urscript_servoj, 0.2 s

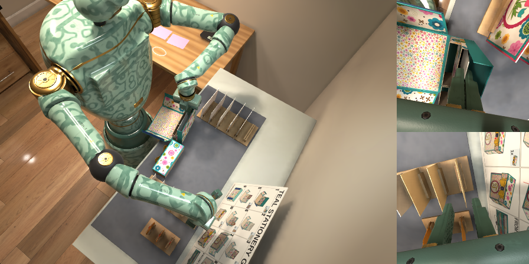R joints 94 21 -99 39 -114 101 76, 638 -269 960, -3 1 -100, 100 0 -3, 28. L joints 96 30 -106 126 103 -93 46, 356 96 932, 7 1 -100, 98 18 7, 0. Torso joints 342. Base. Camera 667 -402 1875, -20 41 -89, 83 55 7
servoj([1.6466, 0.3707, -1.7261, 0.6792, -1.9927, 1.7625, 1.3242]) # right
rq_move(190) # right
servoj([1.6743, 0.5289, -1.8555, 2.1986, 1.8013, -1.6292, 0.8061]) # left
rq_move(255) # left
set_torso([0.342])
set_base([0.000, 0.000, 0.0000])

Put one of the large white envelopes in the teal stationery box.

servoj([1.6775, 0.5274, -1.8557, 2.2041, 1.8043, -1.6303, 0.8126]) # left
rq_move(232) # left
